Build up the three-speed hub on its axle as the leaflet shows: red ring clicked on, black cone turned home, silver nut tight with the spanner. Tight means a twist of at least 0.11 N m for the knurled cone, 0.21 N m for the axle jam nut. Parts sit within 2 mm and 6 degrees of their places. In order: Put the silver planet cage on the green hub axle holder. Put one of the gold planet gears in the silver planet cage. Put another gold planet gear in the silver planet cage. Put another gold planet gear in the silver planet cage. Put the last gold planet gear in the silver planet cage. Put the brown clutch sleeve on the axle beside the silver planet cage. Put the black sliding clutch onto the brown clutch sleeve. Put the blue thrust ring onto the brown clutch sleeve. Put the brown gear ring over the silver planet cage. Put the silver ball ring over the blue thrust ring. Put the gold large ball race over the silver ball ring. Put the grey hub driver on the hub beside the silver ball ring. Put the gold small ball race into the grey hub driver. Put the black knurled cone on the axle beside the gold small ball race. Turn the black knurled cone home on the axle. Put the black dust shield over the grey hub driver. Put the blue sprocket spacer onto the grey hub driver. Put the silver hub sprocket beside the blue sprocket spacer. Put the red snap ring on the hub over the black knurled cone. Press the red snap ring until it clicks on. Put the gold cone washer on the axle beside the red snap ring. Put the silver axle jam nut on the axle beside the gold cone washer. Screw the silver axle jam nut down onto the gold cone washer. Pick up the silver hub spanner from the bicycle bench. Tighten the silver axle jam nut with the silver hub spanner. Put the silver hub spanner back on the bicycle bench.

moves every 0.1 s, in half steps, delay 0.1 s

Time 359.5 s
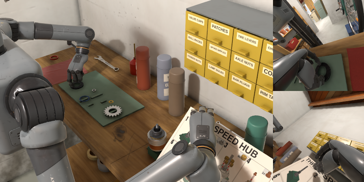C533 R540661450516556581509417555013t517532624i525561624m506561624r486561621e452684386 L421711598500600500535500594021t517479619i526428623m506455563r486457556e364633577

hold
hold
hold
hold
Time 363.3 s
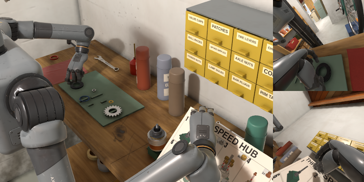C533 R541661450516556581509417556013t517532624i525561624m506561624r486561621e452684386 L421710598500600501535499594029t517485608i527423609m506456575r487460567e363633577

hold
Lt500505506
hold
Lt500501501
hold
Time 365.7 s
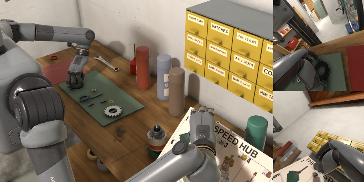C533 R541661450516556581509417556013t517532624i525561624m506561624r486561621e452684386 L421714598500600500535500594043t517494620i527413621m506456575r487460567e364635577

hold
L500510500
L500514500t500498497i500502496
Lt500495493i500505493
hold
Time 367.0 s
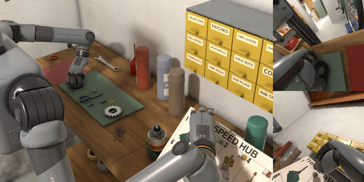C533 R541661450516556581509417555013t517532624i525561624m506561624r486561621e452684386 L421715598500600501535499594036t517490614i527419614m506456572r487460564e364635576

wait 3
L500500500
hold
L499498499
L499496499
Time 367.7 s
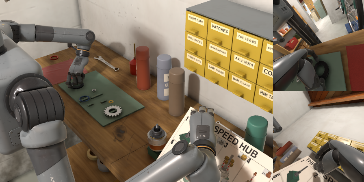C533 R541661450516556581509417555013t517532624i525561624m506561624r486561621e452684386 L421715598500600501535499594034t517489613i527420613m506456570r487460562e364635576

L500494500t501495499i500504499r500499499
L500492500i500504499m500500499
L500488500t501494499i500505499m500500498r500499498
L500486500t500493499i499506499
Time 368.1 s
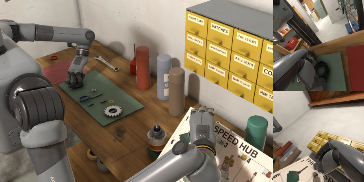C533 R541661450516556581509417556013t517532624i525561624m506561624r486561621e452684386 L421714598500600501535499594034t517488613i527420613m506456570r487459562e364635577

L500484500t500492499i499507498m500500498r500500498
L500484500t500491499i499508498m500500498
L500486500t501491499i499509498r500499498
L500492500t502490499m500499498
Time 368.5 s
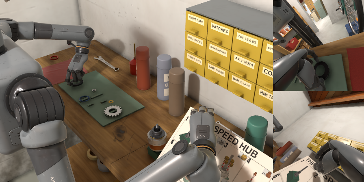C533 R541661450516556581509417556013t517532624i525561624m506561624r486561621e452684386 L421710598500600501535499594033t516488613i527420613m506456567r487459560e363633577

L500496500t502489498i499510497m500499498r500499498
hold
hold
hold
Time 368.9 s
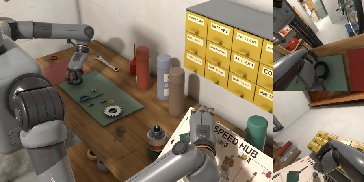C533 R541661450516556581509417556013t517532624i525561624m506561624r486561621e452684386 L421709598500600501535499594034t516488613i527420613m506455565r486457557e363633577

L499490499
L499480499
L500468500
L501460499e496476504
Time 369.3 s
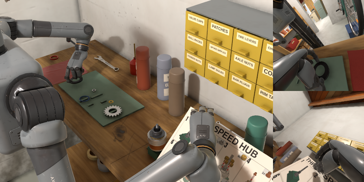C533 R541661450516556581509417556013t517532624i525561624m506561624r486561621e452684386 L421706598500600501535499594034t516488613i527420613m506455565r486457557e362632577

L506448494
L511442486
L525450466500488500500
L541464445500476500500
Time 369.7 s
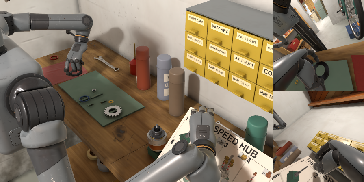C533 R541661450516556581509417556013t517532624i525561624m506561624r486561621e452684386 L423695596500600501534499594034t516488613i527420613m506455565r486457557e360626577

L555474428500470500500
L563482419499466499500
L569486414497464500500e504498501
L570486412499464499500
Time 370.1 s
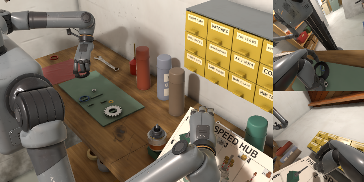C533 R541661450516556581509417556013t517532624i525561624m506561624r486561621e452684386 L435690579500600501510499599034t516488613i527420613m506455565r486457557e359625577

L569486414499466499500
L568486412499466499500
L568486412499466499500
L570486412499466499500t503489498m500500499r500500499e527506504
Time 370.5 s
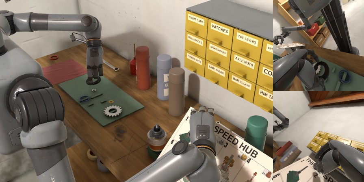C533 R541661450516556581509417556013t517532624i525561624m506561624r486561621e452684386 L449687560499600501484499599034t516488613i527420613m506455565r486457557e363626578

L569486414500466497500
L570486412500464497500
L569486411499464499500
L569484411499466496500
